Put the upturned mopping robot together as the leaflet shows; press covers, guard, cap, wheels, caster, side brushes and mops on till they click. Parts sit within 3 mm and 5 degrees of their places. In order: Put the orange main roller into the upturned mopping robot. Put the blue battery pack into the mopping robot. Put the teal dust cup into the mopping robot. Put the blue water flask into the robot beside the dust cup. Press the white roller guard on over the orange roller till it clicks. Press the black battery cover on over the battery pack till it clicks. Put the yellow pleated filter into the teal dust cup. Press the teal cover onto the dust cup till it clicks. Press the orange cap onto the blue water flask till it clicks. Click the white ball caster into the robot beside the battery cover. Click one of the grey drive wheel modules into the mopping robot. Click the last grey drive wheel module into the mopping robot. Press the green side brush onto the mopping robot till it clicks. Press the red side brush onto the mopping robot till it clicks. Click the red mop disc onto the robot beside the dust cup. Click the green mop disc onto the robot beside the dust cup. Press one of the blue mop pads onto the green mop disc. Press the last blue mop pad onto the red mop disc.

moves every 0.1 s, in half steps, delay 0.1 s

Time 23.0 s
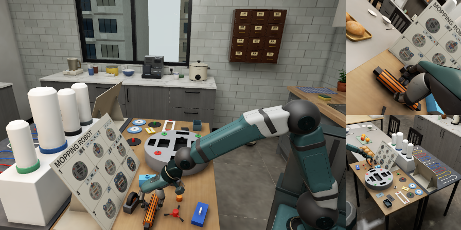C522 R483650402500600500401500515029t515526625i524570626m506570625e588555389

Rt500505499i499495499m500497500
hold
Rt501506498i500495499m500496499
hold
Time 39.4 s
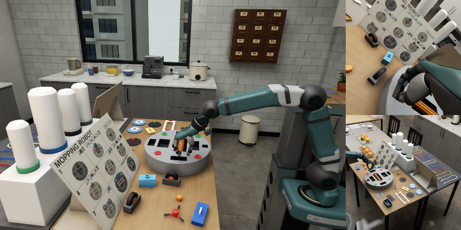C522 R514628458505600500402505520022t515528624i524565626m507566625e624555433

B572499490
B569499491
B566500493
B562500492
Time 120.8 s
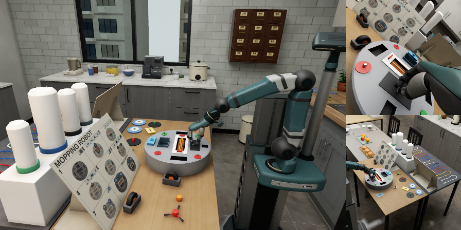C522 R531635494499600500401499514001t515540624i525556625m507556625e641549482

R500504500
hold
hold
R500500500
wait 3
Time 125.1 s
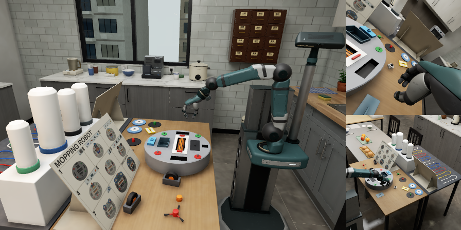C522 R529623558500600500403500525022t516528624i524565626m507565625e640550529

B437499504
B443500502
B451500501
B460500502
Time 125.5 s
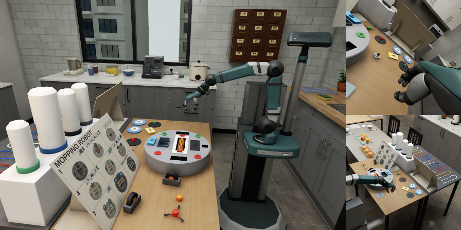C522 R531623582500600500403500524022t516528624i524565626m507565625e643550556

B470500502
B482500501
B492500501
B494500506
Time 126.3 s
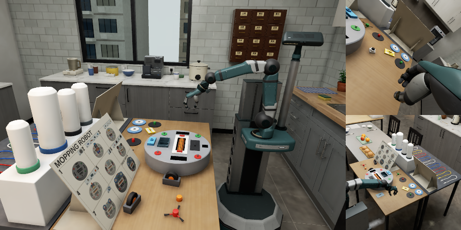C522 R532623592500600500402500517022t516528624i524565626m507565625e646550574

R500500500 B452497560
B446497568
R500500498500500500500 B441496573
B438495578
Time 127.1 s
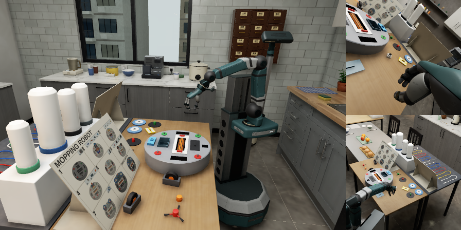C522 R534623590500600500403500476022t516528624i524565626m507565625e646550618

B443496570
B449497562
B455497555
B463498547
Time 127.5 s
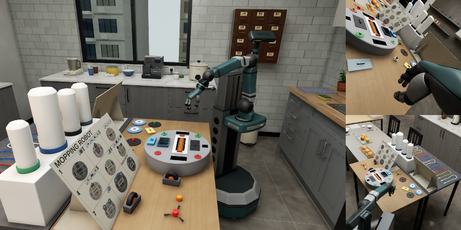C522 R535623589500600500410500457022t516528624i524565626m507565625e638550640

R500500500 B472498535
B481499523
B491499511
R500500500
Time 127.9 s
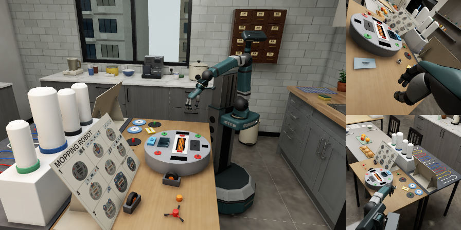C522 R535623589500600500414500449022t516528624i524565626m507565625e633550651

hold
hold
hold
R476500490 B500500500
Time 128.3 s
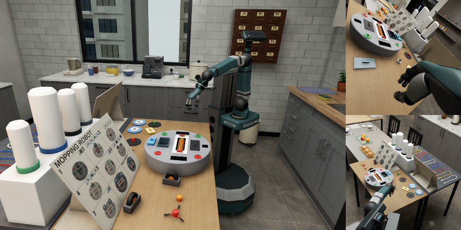C522 R535623589500600500414500449022t516528624i524565626m507565625e632550651

R450500481500502500500
R420502472500504500500
R404502470500504500500
R394504468500506500500
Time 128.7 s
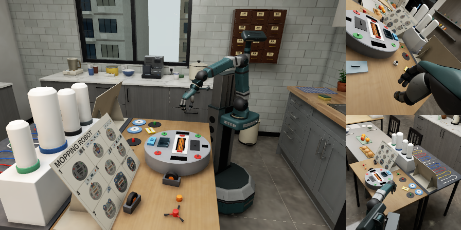C522 R523623585500600500413500451022t516528624i524565626m507565625e624551646

R388508467
R387510469499504502500
R387512473499506502500
R387518475499506502500
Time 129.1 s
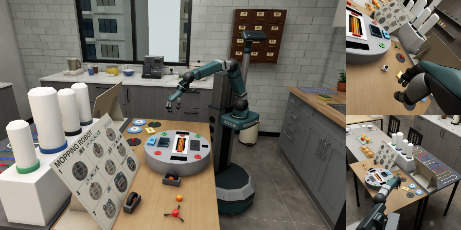C522 R500624578501600501411501454022t516528624i524565626m507565625e604558636

R388524476499506502500
R391534479
R396544484499504502500
R412560486499504502500
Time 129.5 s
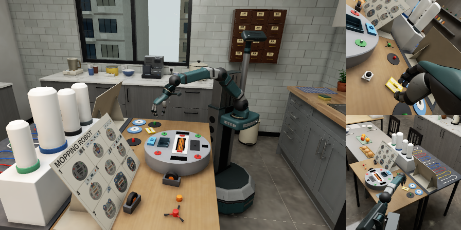C522 R478630574501600501410501457022t516528624i524565626m507565625e584572628

R432570491
R459564495498502504500
R481550498
R496526500
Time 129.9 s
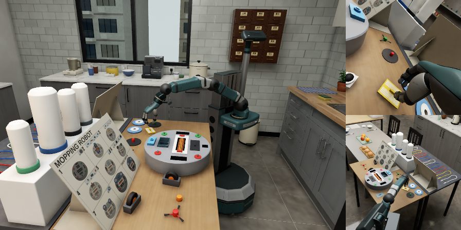C522 R466642572501600501409501458022t516528624i524565626m507565625e571589624

hold
hold
hold
hold
R499514502
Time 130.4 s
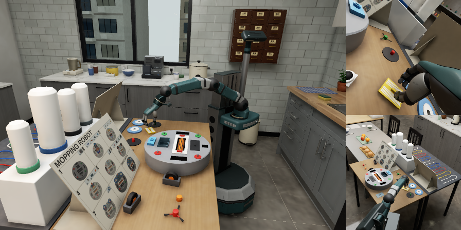C522 R465645572500600500409500459022t516528624i524565626m507565625e571589624

R499528502
R499532502
R500526500t500504500i500494500m500495500
R500518500
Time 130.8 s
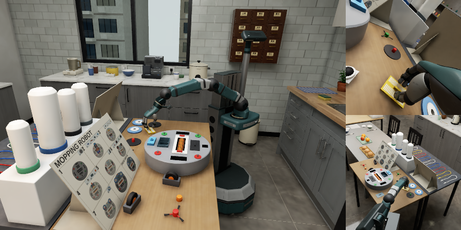C522 R465650572500600500409500459022t516528624i524565626m507565625e570590624

R500512500t499504500i500494500m500495500
R500506500t499504500i500494500m500495500
Rt500504500i500494500m500495500
Rt500504500i500494500m500494500
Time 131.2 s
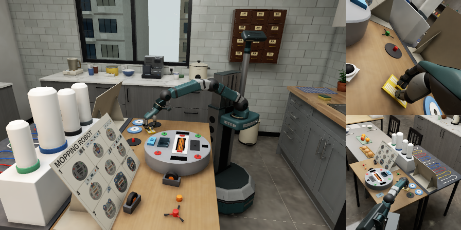C522 R465652572500600500409500459009t515533624i524557626m507558626e570590624

Rt500504500i500494499m500494499
Rt500502500i500498499m500495499
Rt501505498i499496498m499498498
Rt501512496i498494498m499497498
Rt502516494i498492497m499495497
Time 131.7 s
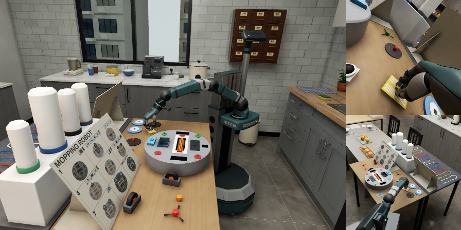C522 R465652572500600500409500459003t515535625i524553625m507553625e570590624

hold
Ri498492497m500494497
hold
hold
R502480501
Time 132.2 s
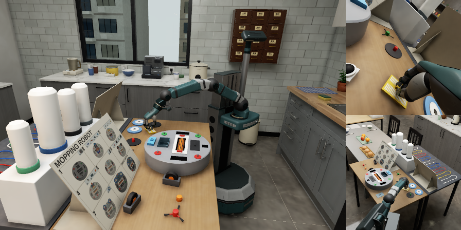C522 R465652572500600500409500459001t515537624i524553626m507553625e570590624

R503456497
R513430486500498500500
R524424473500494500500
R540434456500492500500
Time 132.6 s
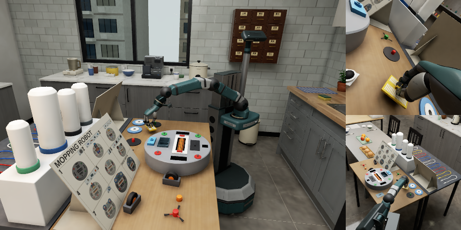C522 R466645571500600500409500458001t515537624i524553626m507553625e571588624

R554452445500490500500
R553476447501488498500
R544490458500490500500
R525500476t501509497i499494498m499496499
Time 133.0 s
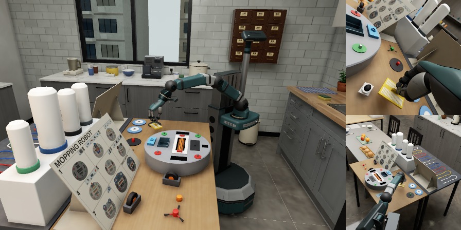C522 R476634561500600500412500452000t516542622i523550625m506550623e577583621

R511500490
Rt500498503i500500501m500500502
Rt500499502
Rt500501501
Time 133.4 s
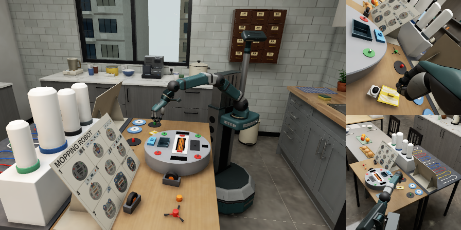C522 R479634558500600500413500450000t515542623i524550625m506550624e579581620

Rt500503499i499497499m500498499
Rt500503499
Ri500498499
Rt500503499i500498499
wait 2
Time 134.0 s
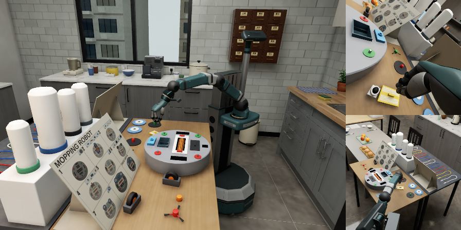C522 R479634558500600500413500450000t515541624i524550626m506550625e579581620

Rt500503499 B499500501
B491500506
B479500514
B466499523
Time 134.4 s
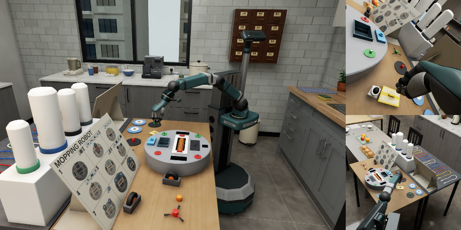C522 R479634558500600500414500449000t515542624i524550625m506550625e579581621

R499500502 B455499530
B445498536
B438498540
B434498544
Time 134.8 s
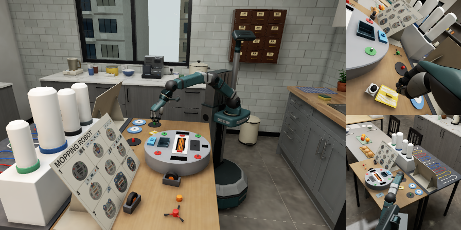C522 R477634559500600500419500441000t515542624i524550625m506550625e571581630

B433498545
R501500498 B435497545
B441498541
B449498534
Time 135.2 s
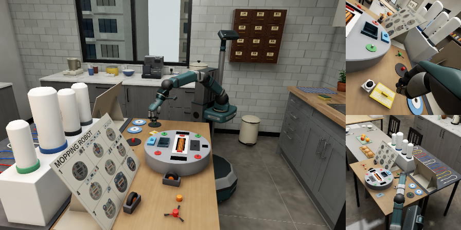C522 R474634561500600500426500432000t515542624i524550625m506550625e558581644

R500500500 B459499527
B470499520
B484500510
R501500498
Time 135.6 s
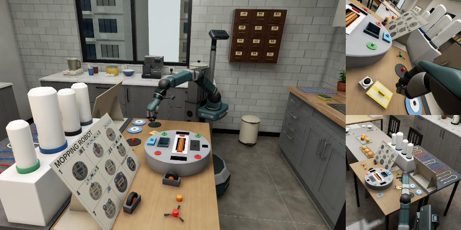C522 R471634562500600500433500426000t515542624i524550625m506550625e548581651

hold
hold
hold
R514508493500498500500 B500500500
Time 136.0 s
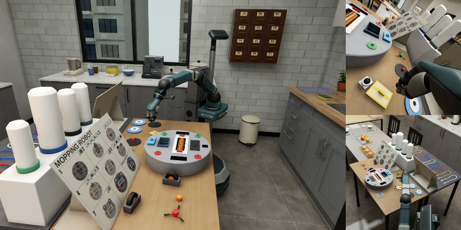C522 R471634562500600500433500426000t515542624i524550625m506550625e547581652

R526518488500496500500
R526534488500496500500
R517548493
R508546497
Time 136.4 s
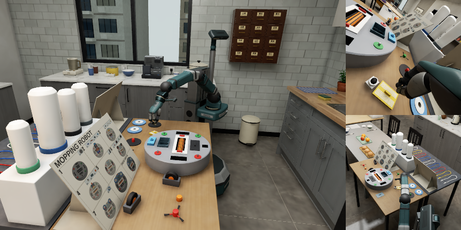C522 R475639561500600500434500425000t515542624i524550625m506550625e549580652

R504536498
R501518498
hold
hold
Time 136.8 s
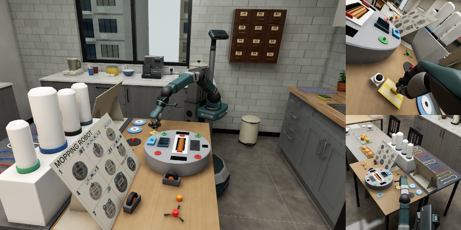C522 R475645560500600500434500425000t515542624i524550625m506550625e549581651

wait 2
Rt500502499i499500499m500500499
Rt500496500i500506500m500506500
Rt500489500i501512500m500513500
Rt500487501i501514501m500514501
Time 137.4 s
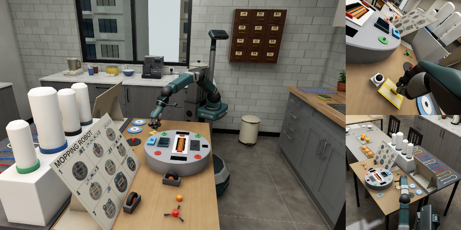C522 R475645560500600500434500425000t515541624i524552625m506552625e549581651

Ri500510500
hold
Rm500501500
hold
hold
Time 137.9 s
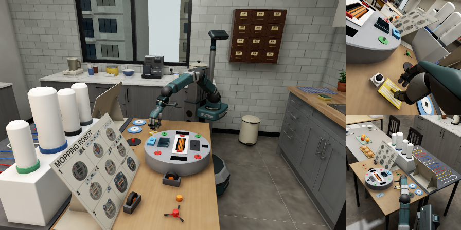C522 R475645560500600500434500425021t515529625i524565625m506565626e549581651

hold
R502506501
R502516501
R500524500
R500528500
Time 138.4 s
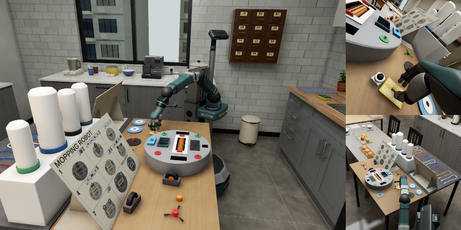C522 R475647560500600499434500425022t515528625i524565625m506565626e549581651

R500524500
R500518500
R500512500
hold
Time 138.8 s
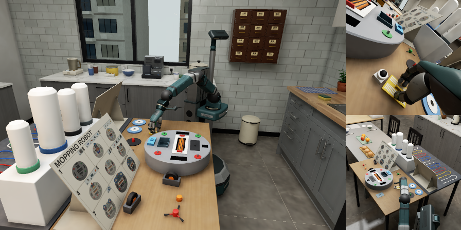C522 R475652560500600500434500425022t515528625i524565625m506565626e548582650

hold
Rt500506500i500496500m500495500
hold
Rt500507500i500495500m500494500
Rt500506500i500495500m500494500
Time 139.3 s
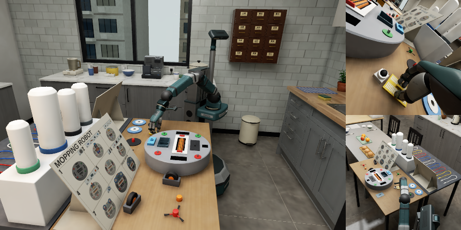C522 R475652560500600500434500425015t515532625i524563625m506562626e548582650

Rt500506499i500495500m500497499
Rt500506499i500495500m500500499
Rt500506500i500495500
Rt500501500i499499500m500499500
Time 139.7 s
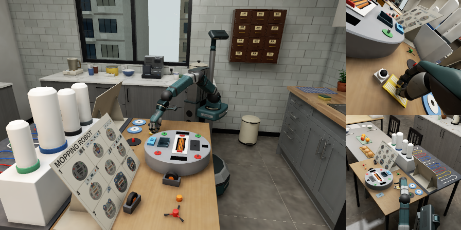C522 R475652560500600500434500425005t516538624i524558626m506558625e548582650

Rt500506497i499497498m500496499
Rt501511495i498494497m500493498
Rt501515494i498492497m499493497
hold
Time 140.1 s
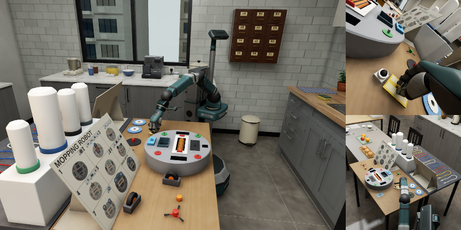C522 R475652560500600500434500425002t515540624i524556625m506556625e548582650

hold
R500474500
R503444500500498500500
R508414497
R516398490500496500500
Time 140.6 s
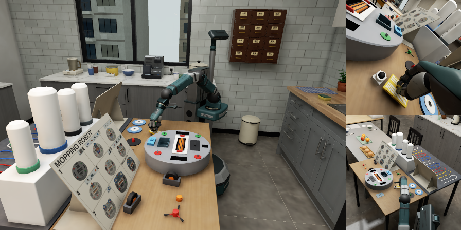C522 R475647560500600500435500424001t515540624i523556625m506556625e549581651

R533400481501494498500
R550412472500492500500
R560444467500490500500
R555472471500490500500
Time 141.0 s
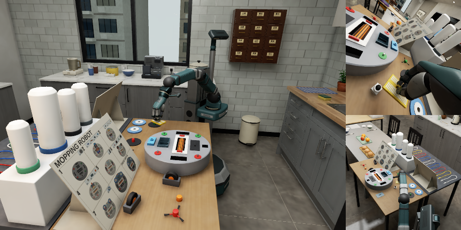C522 R482628557500600500438500422001t515540624i523556625m506556625e552578651

R534492479
hold
R504500498
hold
